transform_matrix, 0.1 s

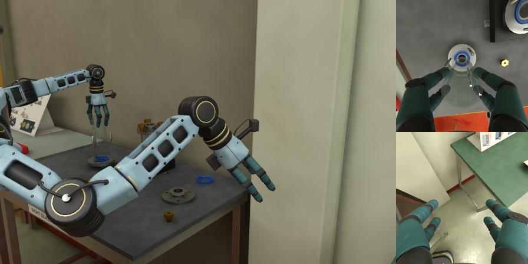R 634 -429 267, 60 -10 -79, -15 -99 0, 84, tips 19 -50 131, 19 50 131, -19 50 131, -19 -50 131. L 460 559 203, 0 0 -100, 26 -97 0, 42, tips 19 29 131, 19 -29 131, -19 -30 131, -19 30 131. Base. Camera 174 -1127 617, 40 88 -27, 91 -41 0
right matrix: 0.784 -0.153 0.602 0.634 -0.120 -0.988 -0.096 -0.429 0.609 0.003 -0.793 0.267; gripper: 0.084; thumb: 0.019 -0.050 0.131; index: 0.019 0.050 0.131; middle: -0.019 0.050 0.131; ring: -0.019 -0.050 0.131
left matrix: 0.966 0.260 0.000 0.460 0.260 -0.966 0.005 0.559 0.001 -0.004 -1.000 0.203; gripper: 0.042; thumb: 0.019 0.029 0.131; index: 0.019 -0.029 0.131; middle: -0.019 -0.030 0.131; ring: -0.019 0.030 0.131
base: 0.000 0.000 0.000

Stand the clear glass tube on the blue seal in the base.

right matrix: 0.784 -0.153 0.601 0.634 -0.120 -0.988 -0.095 -0.429 0.609 0.002 -0.793 0.267; thumb: 0.019 -0.049 0.131; middle: -0.019 0.051 0.132
left matrix: 0.966 0.260 0.002 0.459 0.260 -0.966 0.004 0.559 0.003 -0.003 -1.000 0.148; gripper: 0.027; thumb: 0.019 0.020 0.129; index: 0.019 -0.016 0.128; middle: -0.019 -0.014 0.127; ring: -0.019 0.015 0.127
